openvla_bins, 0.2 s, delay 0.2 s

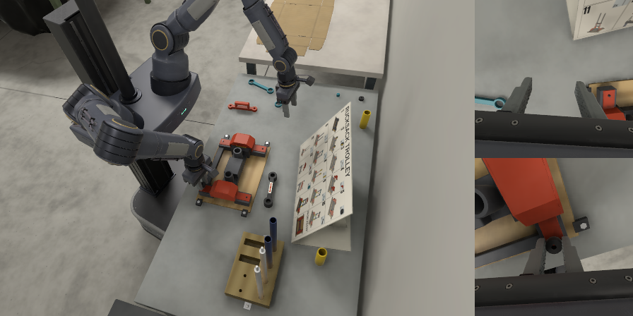R -131 97 1230, 9 59 80, -54 71 -46, 22. L 208 -195 1295, 20 64 74, -48 72 -50, 61. Base. Camera 1095, -10 -59 -80

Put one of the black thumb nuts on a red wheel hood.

128 130 130 128 128 128 0 128 128 128 128 128 128 141 128 128 128
